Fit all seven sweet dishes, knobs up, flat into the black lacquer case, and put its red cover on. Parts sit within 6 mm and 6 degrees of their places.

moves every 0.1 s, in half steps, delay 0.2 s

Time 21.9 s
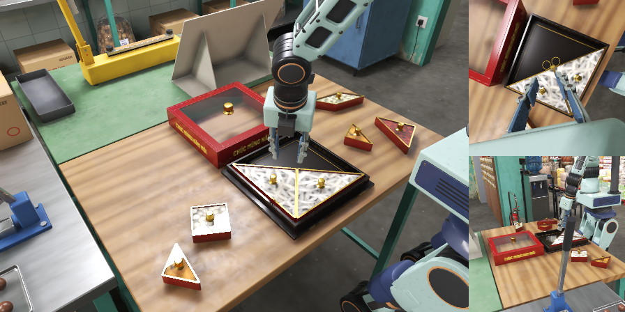C539 R530632416507596527596501473044e569494370

R588500561492502500500
R593500559492502500500
R593500559490502502500
R594500558490502502500
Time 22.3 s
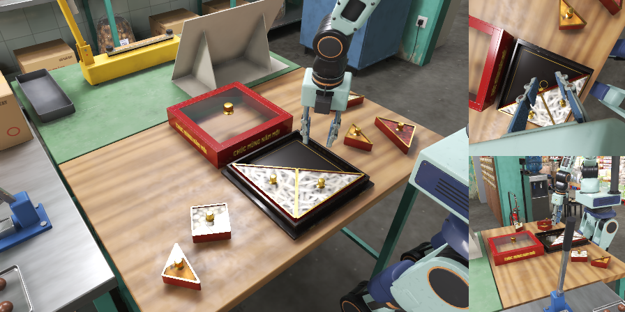C539 R550632430505598520596500472044e577488385

R595500556493504502500
R597500555493504502500
R598500553490502502500
R598500553490502502500
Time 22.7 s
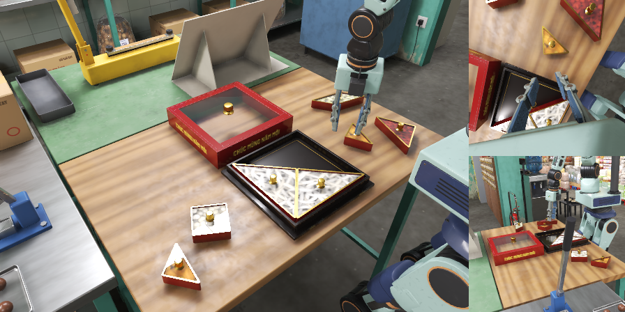C539 R571632443504599513595501470044e587484401

R601500550493502502500
R601504547493502502500
R598508547490502502500
R585516541493502502500
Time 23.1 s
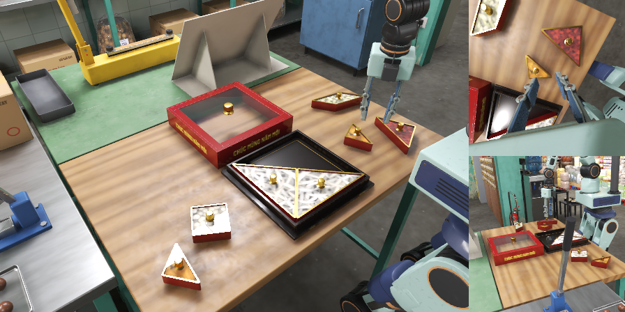C539 R592632454502600507595501469044e601483414

R568522530496502502500
R543524518497502500500
R526524510
R512520505
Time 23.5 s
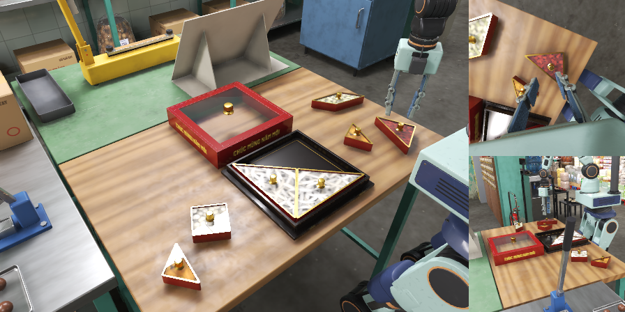C539 R611635463500600501595501468044e612486426

R503512503
R500506500
hold
hold
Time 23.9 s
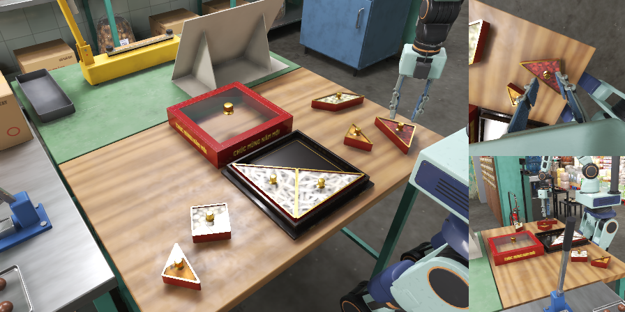C539 R614639464500600500594500467044e614489431

hold
hold
R500520500500500500493
R500540500500500500486
R501540501
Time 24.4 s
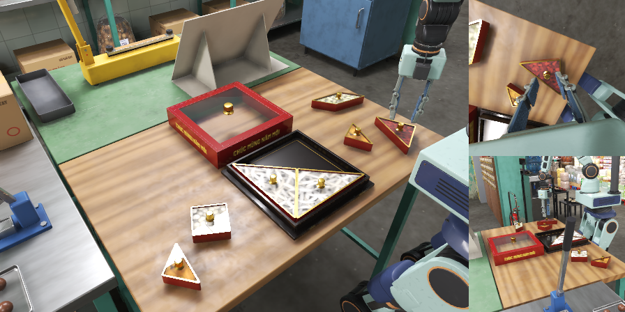C539 R614640464500600501594500467044e614489431

R500524500
R500510500500500500500
hold
R500500500
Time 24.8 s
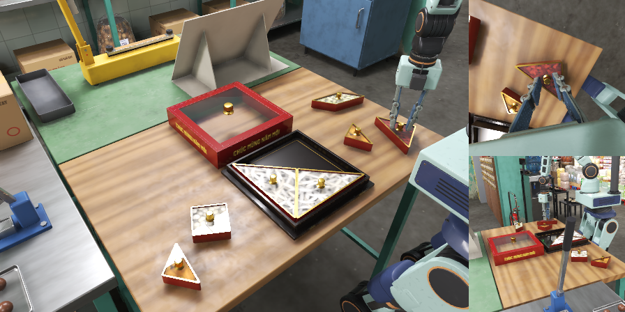C539 R614647464500600500594500467030e614493438

R499500499500500500470
hold
R500500500
hold
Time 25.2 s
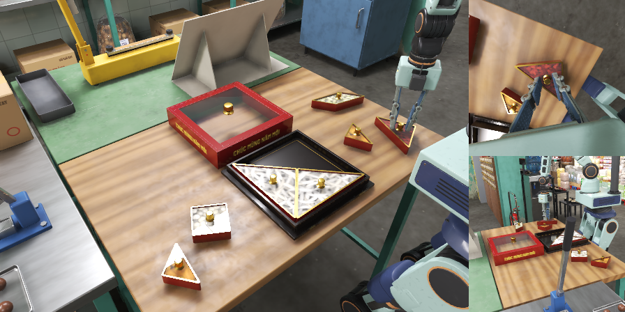C539 R614647465500600500594500467024e613494438

hold
hold
R500498500
R500486500
R496470499500498500500
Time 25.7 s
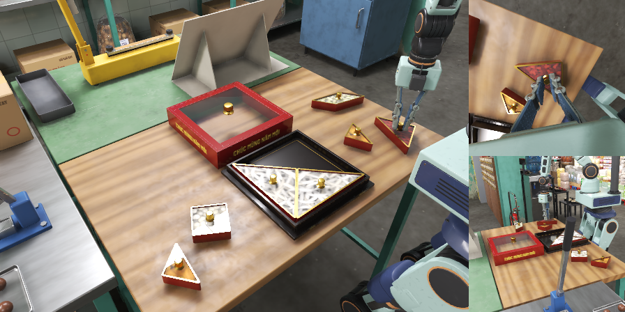C539 R614647465500600500594500467015e613494439

R487452496500494500500
R476440494500488500500
R452438490500478500500
R432446485500470500500
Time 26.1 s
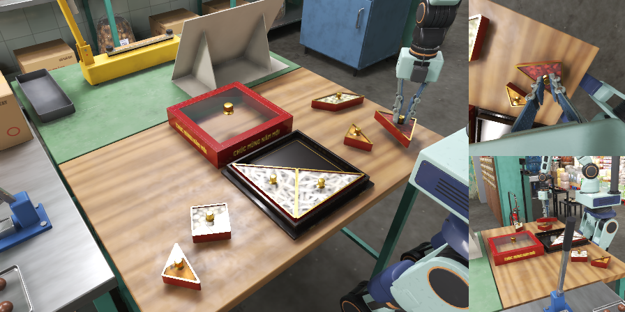C539 R612640464500600500595500470015e613490433

R420464483499466499500
R417478483500464500500
R419490484499464501500
R419494484499464501500
